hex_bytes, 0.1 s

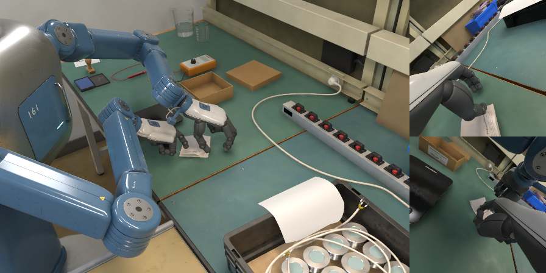R -198 913 1095, 5 100 2, 92 -5 39, 0, tips 46 111 134, 41 156 172, 7 57 91, -14 54 84, -31 53 77. L -12 897 1117, 11 99 0, -99 11 -5, 44, tips 21 -34 176, 33 -100 178, 9 -100 178, -14 -57 94, -30 -55 85. Camera 921, -4 60 80, 100 6 0

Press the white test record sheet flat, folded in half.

800800800800800800FFF8008008008007F17FB800800800800800800800800800800800800800800800ABB800800800800800800800800800800800800800800800
